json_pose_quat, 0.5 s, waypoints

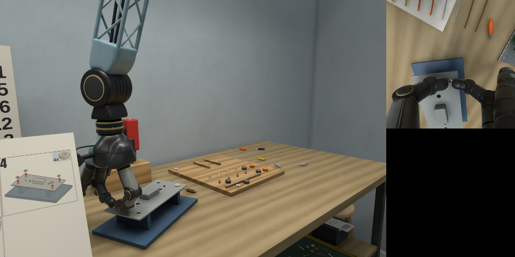R 733 64 62, 0 0 -100, 98 -18 0, 6, tips 0 -17 158, 30 113 166, 0 12 161, -30 111 167. Camera 296 537 349, 43 -89 -17, -90 -43 -2
{"arm": {"position": [0.733, 0.064, 0.062], "rotation": [0.000, -0.767, -0.642, 0.000], "gripper": 0.006, "thumb": [0.000, -0.017, 0.158], "index": [0.030, 0.113, 0.166], "middle": [0.000, 0.012, 0.161], "ring": [-0.030, 0.111, 0.167]}}

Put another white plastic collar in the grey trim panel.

{"arm": {"position": [0.733, 0.064, 0.061], "gripper": 0.015, "thumb": [0.000, -0.023, 0.158], "index": [0.030, 0.114, 0.166], "middle": [0.000, 0.018, 0.160]}}
